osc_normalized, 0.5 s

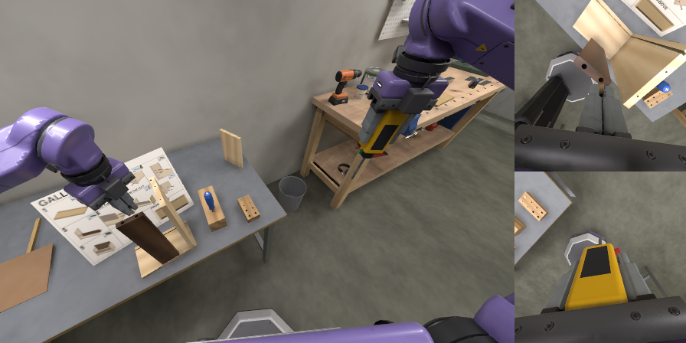R 432 -290 521, 1 -1 -100, -12 -99 0, 46. L 386 292 373, 0 -1 -100, 87 -48 1, 6. Base. Camera 129 -4 760, 67 -5 -74, -8 -100 0

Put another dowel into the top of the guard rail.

[0.000, 0.000, 0.000, 0.000, 0.000, 0.000, 0.23, 0.004, -0.003, -0.085, 0.000, 0.000, 0.000, 1.00, 0.000, 0.000, 0.000]
